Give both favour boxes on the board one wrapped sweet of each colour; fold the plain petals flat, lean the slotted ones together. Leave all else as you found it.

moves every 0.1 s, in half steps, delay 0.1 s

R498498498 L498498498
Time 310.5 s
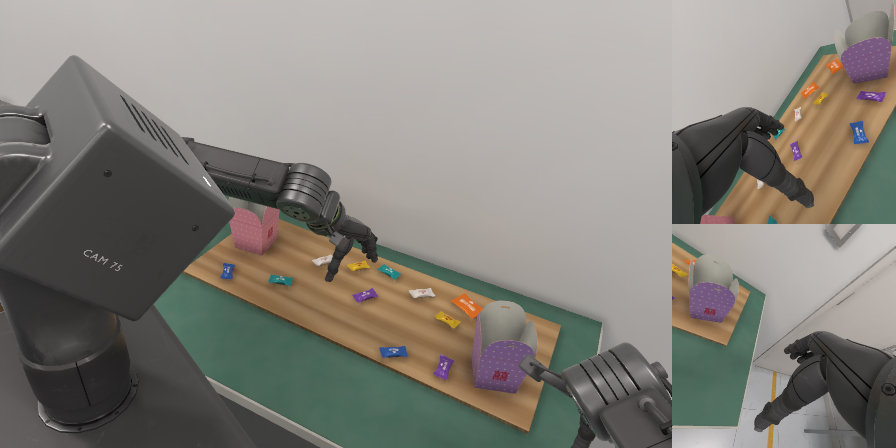C534 R579634341500600500579500562081t513490603i518589604m503590605r489590602l476588586e561586250 L509640429500600500422500438080t513510603i518411604m503410605r489410602l476412586e417593432

B502500506
B508501520
B515502539
B521502553
B524503561
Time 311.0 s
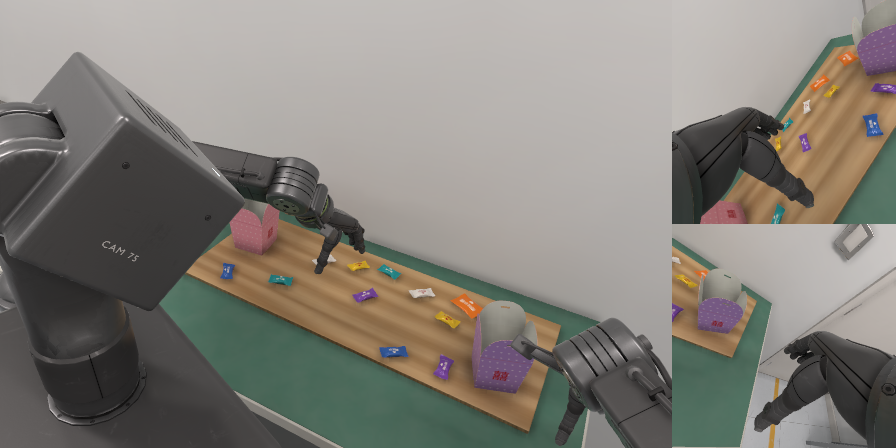C534 R579633354500600500574500568081t513490603i518589604m503590605r489590602l476588586e566586259 L502639435500600500426500432080t513510603i518411604m503410605r489410602l476412586e412593432

B524503560
B520502551
R495496495 B514501535
B506501516
hold
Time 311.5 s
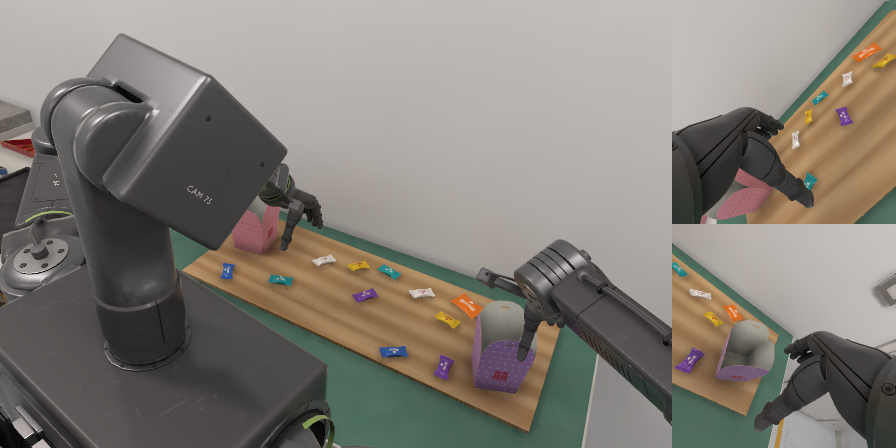C534 R575634385500600500561500579081t513490603i518589604m503590605r489590602l476588586e580586291 L485640452500600500439500421080t513510603i518411604m503410605r489410602l476412586e395593432

hold
hold
hold
hold
hold
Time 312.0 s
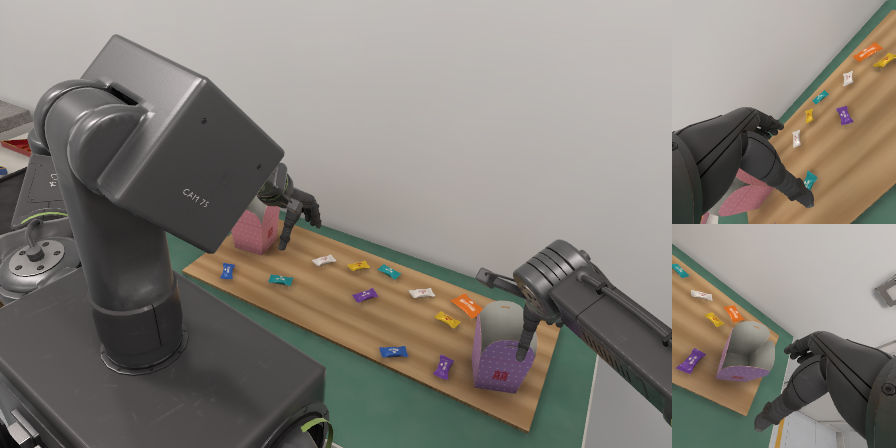C534 R575634385500600500561500579081t513490603i518589604m503590605r489590602l476588586e580586292 L485640452500600500439500421080t513510603i518411604m503410605r489410602l476412586e395593432

hold
hold
hold
Re500504502 Le502504502
Re498510502 Le502508502
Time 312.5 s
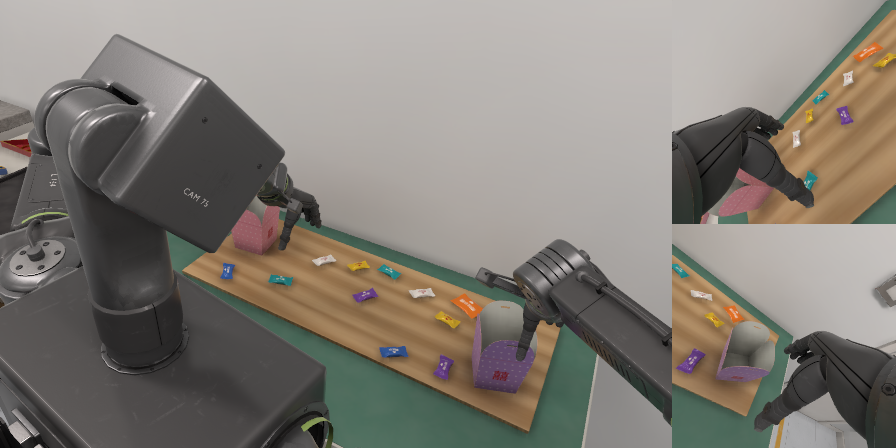C534 R575634384500600500561500579081t513490603i518589604m503590605r489590602l476588586e580586292 L485640452500600500439500421080t513510603i518411604m503410605r489410602l476412586e395593432

Re498516502 L500498498e502516500
R498496498e498520502 L500496498e502522500
Re498524502 Le502524500
Re496526503 Le502526500
Re496530503 L498498498e504532499
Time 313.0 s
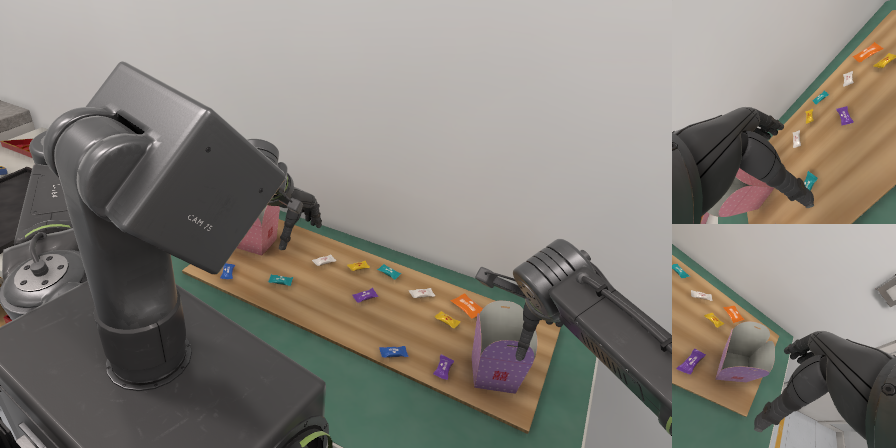C534 R575634385500600500561500579081t513490603i518589604m503590605r489590602l476588586e580589292 L486639452500600500439500421080t513510603i518411604m503410605r489410602l476412586e395596432

Re496532503 Le504534499
Re497532505 Le504534499
R500498498e497532505 Le506530499
Re497532505 Le506530499
Re497530505 Le506528499
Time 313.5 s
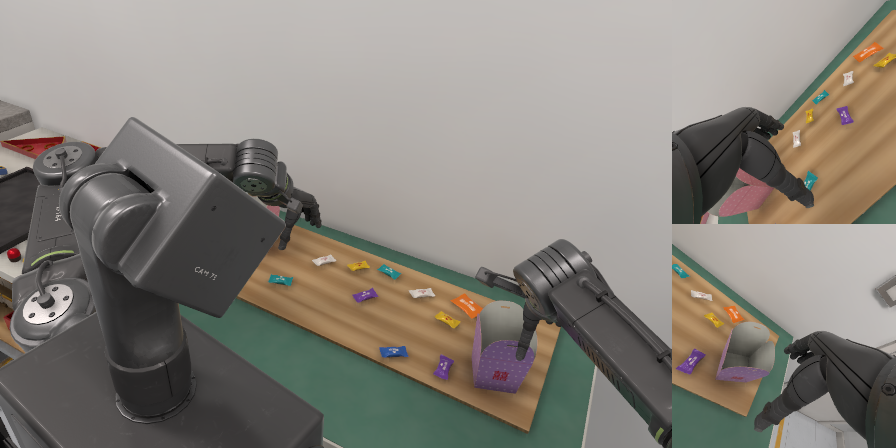C534 R575634384500600500561500579081t513490603i518589604m503590605r489590602l476588586e579597292 L485639452500600500439500421080t513510603i518411604m503410605r489410602l476412586e395604432

Re497526505 L500500498e506526499
R498500498e497520505 Le506522499
Re499516504
hold
hold
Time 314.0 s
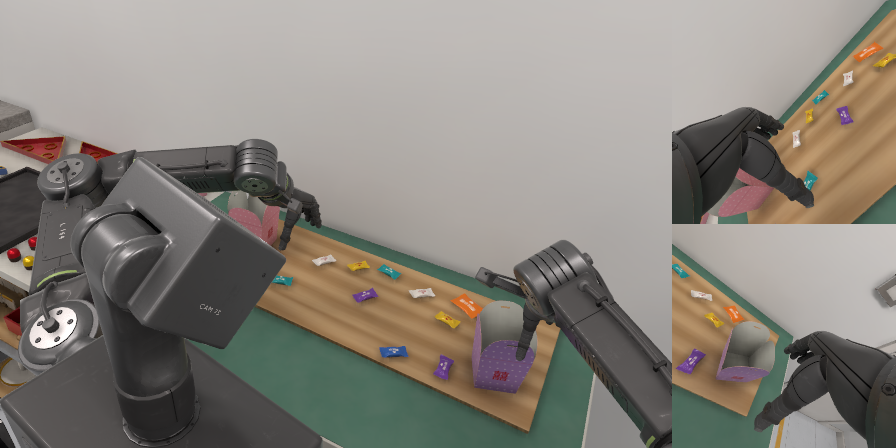C534 R575634385500600500561500579081t513490603i518589604m503590605r489590602l476588586e578601292 L485639452500600500439500421080t513510603i518411604m503410605r489410602l476412586e396608431

R500500498
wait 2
Lm500501500
Li499500500m500513500r500507501l500501501
Li497500500m500540488r500532497l501517506
Li496500500m501547471r501553476l505544499
Li496500500m502537460r502548460l506553476
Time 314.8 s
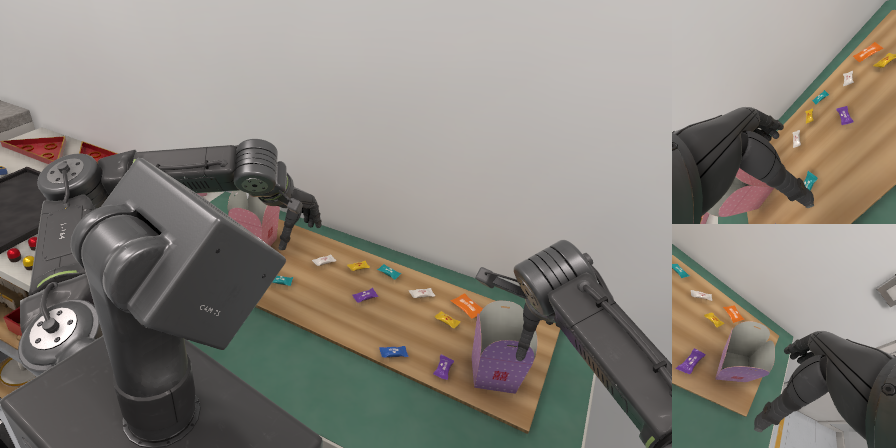C534 R575634385500600500561500579081t513490603i518589604m503590605r489590602l476588586e578601292 L485639452500600500439500421079t513510603i517411604m503426604r489420603l477416588e396608431

Lm502517468r502525458l504537460
Lr501505474
Lr500500492
Lr500500496l500500495
Rm500499500 Lr500500498l501500498
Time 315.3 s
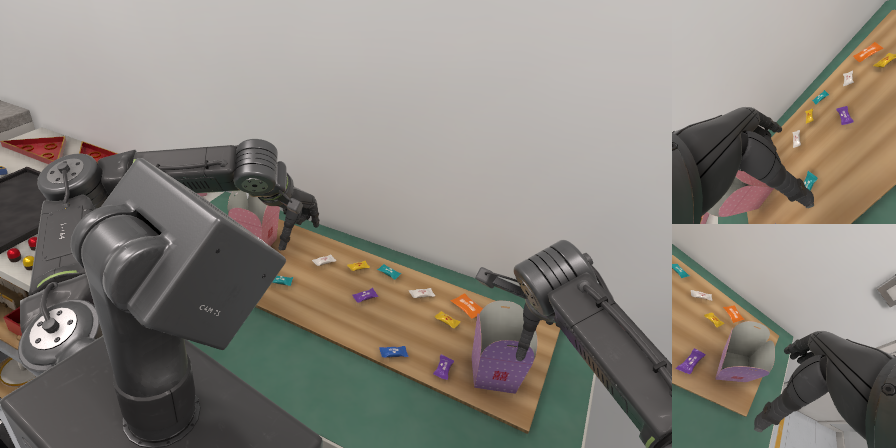C534 R575634384500600500561500579081t513490603i518589604m503590605r489590602l476588586e578601292 L485639452500600500439500421060t513511603i513412604m505464563r492466557l482467552e396608431

Ri498500500m500487500r500493501l500499501 Lr500500498
Ri497500500m500460488r500468497l501483506
Ri496500500m501453471r501447476l505456499
Ri497500500m502463460r502453458l506447476
Ri498500500m502483468r502475461l504463460
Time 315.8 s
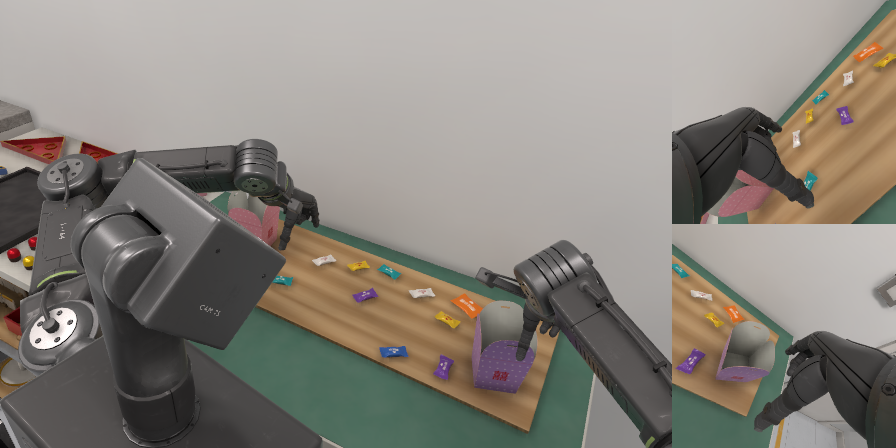C534 R575634385500600500561500579063t513490603i514589604m504542579r491539582l481546586e578601292 L485640452500600500439500421060t513511603i513412604m505464563r491466556l482467550e396608431

Rr500495476
Rr500499493l500500485
Rm500500498r500500495l501501495
R495502509500496500500t500505501i500495501 L499496504500496500500t500495501i500506501
R487508526500490498500t500509500i499490498e495484525 L500490512500488498500t500491500i500511495e508486499
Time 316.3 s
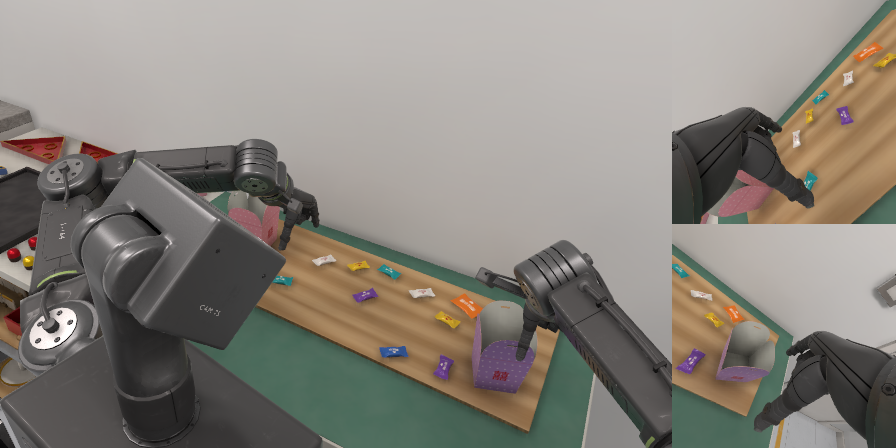C534 R575634385500600500561500580060t513490603i513588604m505537562r491533557l482533551e578601293 L485639452500600500440500420058t513510603i513414605m505464563r491466556l482467550e396608431

R477516552497482496500t500512496i500489496l500500499e492478547 L500484526497476496500t500488496i500512492e514472498
R468522577497474494500t500513489i500488489e491480570 L502482542497464494500t500487489i500509489e520460497
R462526592497468494500t500512487i500489488e491492586 L503484552497458494500t500488487i500508489e526456497
R459530600499464494500t500510490i500490491e488500592 L506492558499454494500t500490490i500510493e532454496
R459534600499464492500t500508497i500497499e487510595 L508506555499454494500t500492497i500503499e536458495
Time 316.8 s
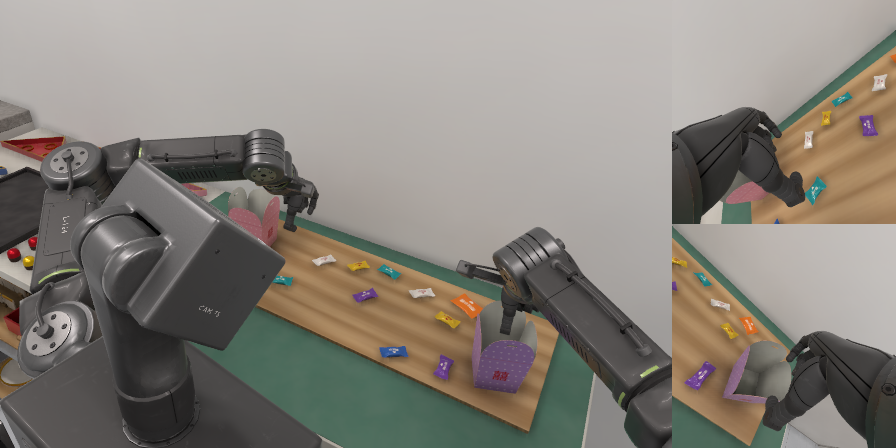C534 R569638398503600498547501588033t513508594i513569593m505537562r492533556l482533550e577598303 L486637459503600498458500409032t513492594i513431594m505464563r491467556l482467550e398603431

R459534600501464492500t500502500i501498499m500500499r500500499l500500499e483522595 L509520551499454492500t500498500i500501500m500500499r500500499l500500499e540460497
R459534600501464492500t500503499i500498499m500499500l501500500 L508532547499454492500t500497499i500503499r500499500e544466498
R459534600501464494500t500501498i500502499m500499500l501500500 L507542539501454492500t500500499i500501498e547478502
R459536600501464494500t501507498i500497499m500500499r500501499l500500499 L508548531501454494500t500495498i501506498m500500499r500500499l500500499e549486503
R459538598503464494500t500503500i500496500m500501500r500501500l500500501 L509554525501454494500t500499500i500502500m500500501r500501500l500500501e553492505
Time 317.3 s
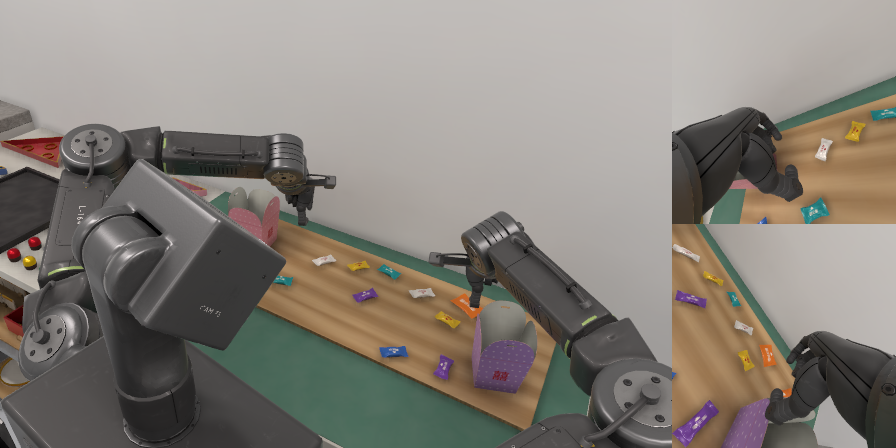C534 R561645421509600498522500598025t513514591i513567592m505536562r492533555l483533550e573601323 L488643470509600499491500400024t513486591i513435591m505464562r492466555l482467550e407594430

R461540598503464492500t500501500i501496499l499500500 L511556519501454494500m500500501e555498507
R463542596503464492500t500503499i501494498m500500498r500500498l500500498 L510558515503452494500t500497499i500504499m500500499r500500499l500500499e556508509
R463544596503464492500t500499500i500500501m500500501r500499500l501500500 L510558511503454494500t500499500i500501500m500499500r500499500l501500500e556514509
R464548594505464493500t500500499i500497500m500499500l501500500 L509560509503454494500t500498499i500503499m500500499l500500499e558518508
R471550583505468493500t500498500i499502501m500500502 L509558505503458494500t501500500i500498500m500500501r500500501l500500501e559508502
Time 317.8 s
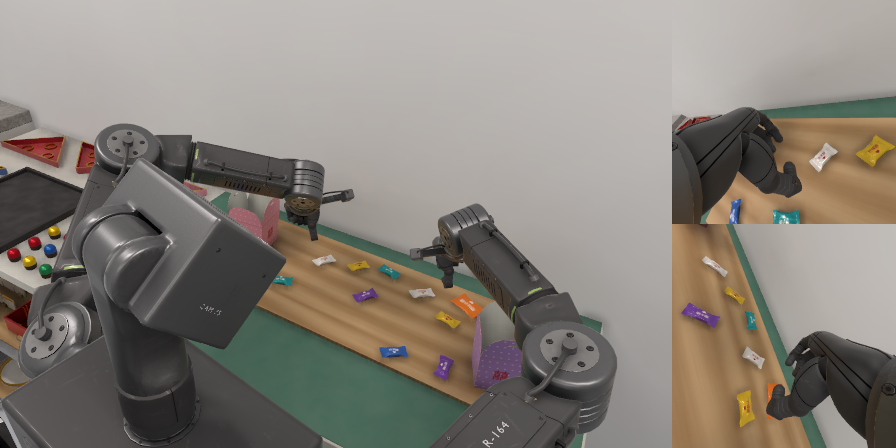C534 R553654442514599501495499600019t513518590i514561591m505537561r492534554l482533549e563608343 L491655475513599504526500403019t513483590i514440591m505463562r492466555l482467550e417594432

R480550561503476495500t500499500i500501500r500500501l500500501 L508552503503464495500i500498500e555508501
R491540536503484495500 L506536501503476495500e540508501
R496522515 L504520499502488498500i500499501
hold
hold
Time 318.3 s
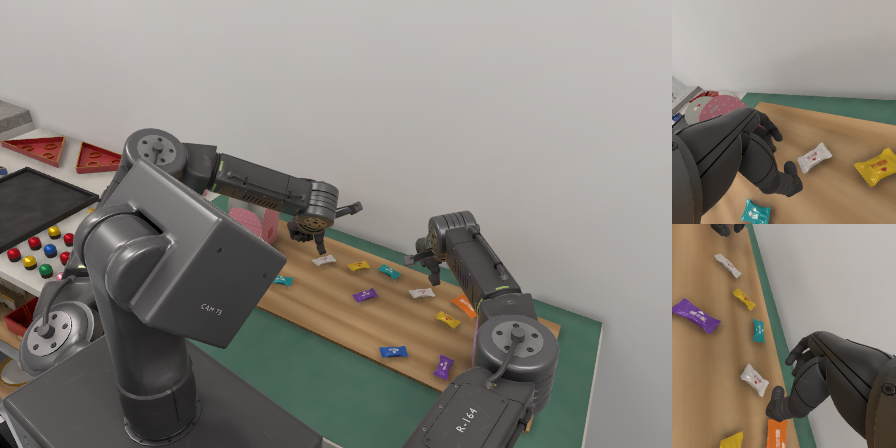C534 R550663453517598505480498598020t513517590i514562591m505537563r492533556l482533550e554617354 L492664476515598508545501411019t514483590i514438591m505464563r492466556l482467550e426596432

hold
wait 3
R499496494 L499496496
hold
L499496496
hold
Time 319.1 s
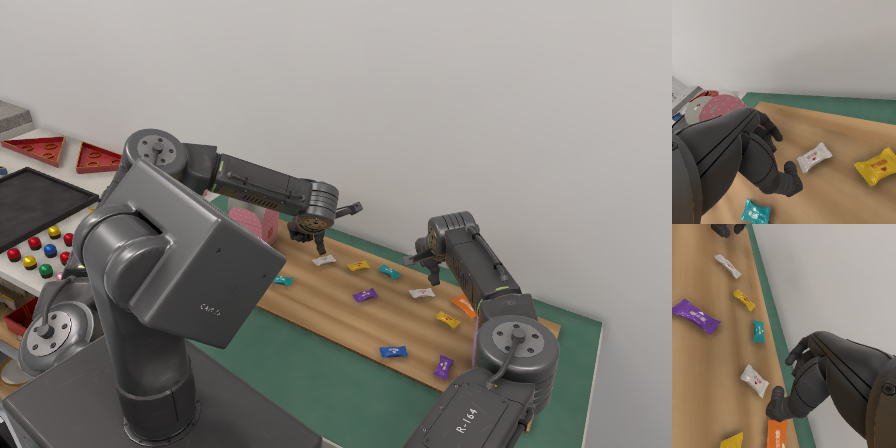C534 R550663453517598506480498598020t513517590i514562591m505537563r492533556l482533550e554617354 L492664476515598508545501411019t514483590i514438592m505464563r492466556l482467550e427596432

hold
R501522496 L508520499
R503546494 L518542502
R503568494500500502500 L525560505
R501570496 L525562507
R499558496 L519552506
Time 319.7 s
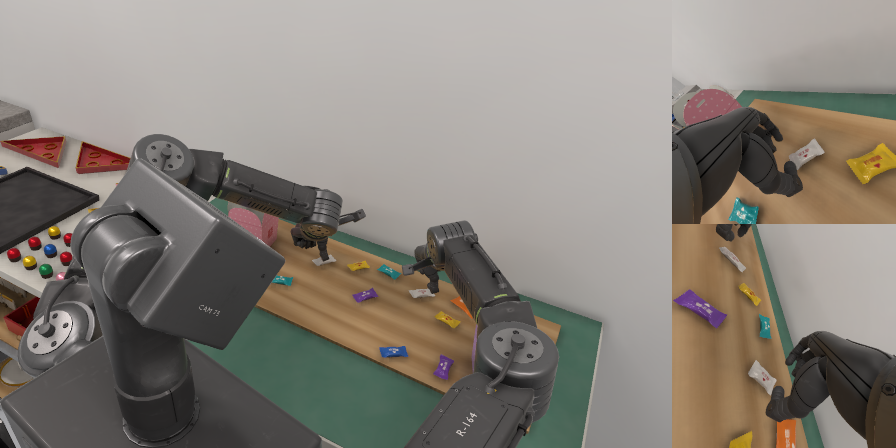C534 R550669453517598506480498598020t513517590i514562591m505537563r492533556l482533550e555620353 L495670477515598508545501411019t514483590i514438592m505464563r492466556l482467550e430600433

R497540496 L512536502
L506520499
R499508496
hold
hold
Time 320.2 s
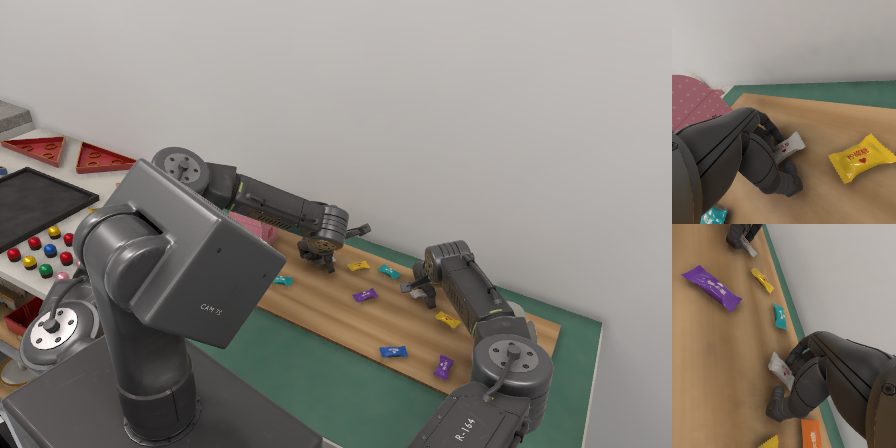C534 R550678453516599506480497598020t513517590i514562591m505537563r492533556l482533550e555625354 L497678478515598508545501411019t514483590i514438592m505464563r492466556l482467550e434604433

hold
R500500498
R500504498
hold
Li499501500
hold
Rt501500501
Ri500500501
Rt501502501i500498501 Lt500497500i500503500
R500504498t501505501i500496501 Lt500495500i500505500
R500506498i500495500 L500502500
R499506496 Li500505500
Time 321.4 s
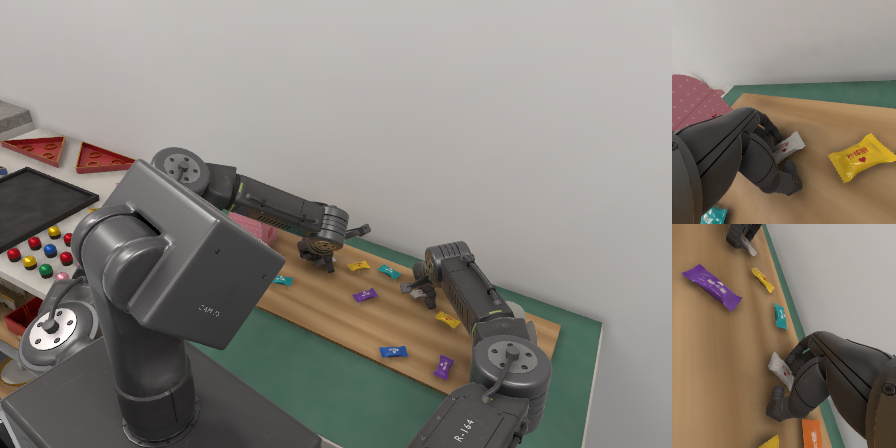C534 R550678453516599506480497598018t514518590i514561592m505537563r492533556l482533550e554625354 L497678478515598509545501411015t514480590i514441591m505464563r492466556l482467550e434605433

R499504496i501495500 Li500505500
Ri501495500 Lt500499500i500501500
Rt500497500 Lt500500499i500502499m500500499r500500499l501500499
Rt500499500i500499500 Lt500498499i500503498m500500497r500500497l501500498
Rt500502499i500498499m500500499r500500499l500500499
